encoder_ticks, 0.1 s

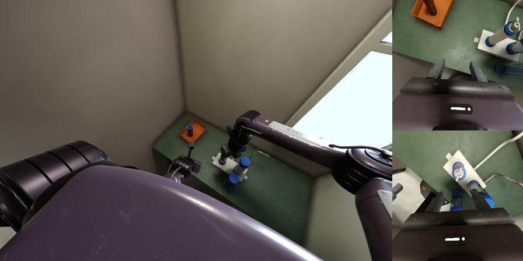R joints 75 10 -102 79 -73 -12 114, 448 2 202, 1 0 -100, 70 -71 0, 71. L joints -30 22 -31 123 36 -58 7, 349 165 174, 49 4 -87, 9 -100 1, 61. Torso joints 930. Base. Camera 119 33 850, 51 25 -82, 45 -89 0
2901,2166,893,2953,1218,1907,3349,71,1703,2299,1697,3446,2457,1391,2130,61,930,0,0,2048

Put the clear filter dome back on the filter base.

2928,2201,845,3034,1244,1921,3118,71,1703,2300,1697,3448,2458,1389,2129,61,930,0,0,2048
